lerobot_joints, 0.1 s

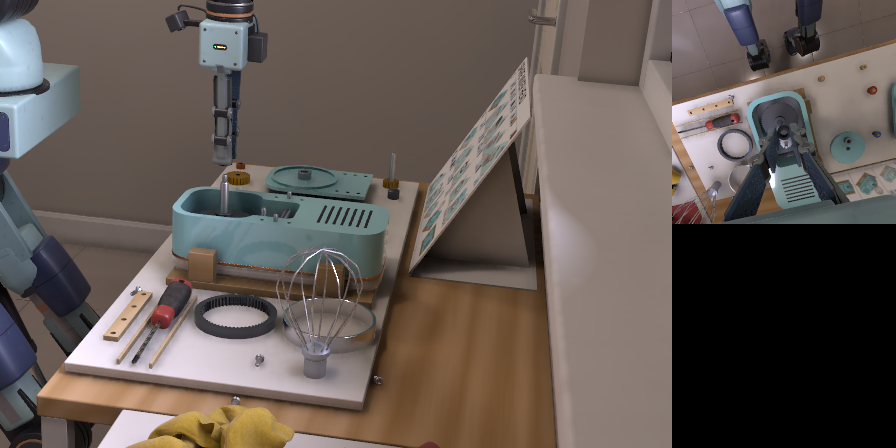R joints 6 14 -7 126 4 41 -14, 392 -77 917, -1 1 -100, 4 100 1, 20. Torso joints 327. Base. Camera 687 -1519 1366, -8 93 -35, 99 11 6
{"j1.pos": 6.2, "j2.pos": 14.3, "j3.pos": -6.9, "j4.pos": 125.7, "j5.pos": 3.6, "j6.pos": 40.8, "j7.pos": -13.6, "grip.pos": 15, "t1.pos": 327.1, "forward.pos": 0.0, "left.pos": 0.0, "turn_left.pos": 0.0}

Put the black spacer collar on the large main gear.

{"j1.pos": 6.9, "j2.pos": 15.0, "j3.pos": -7.3, "j4.pos": 125.0, "j5.pos": 3.4, "j6.pos": 40.5, "j7.pos": -14.5, "grip.pos": 11, "t1.pos": 327.1, "forward.pos": 0.0, "left.pos": 0.1, "turn_left.pos": 0.0}
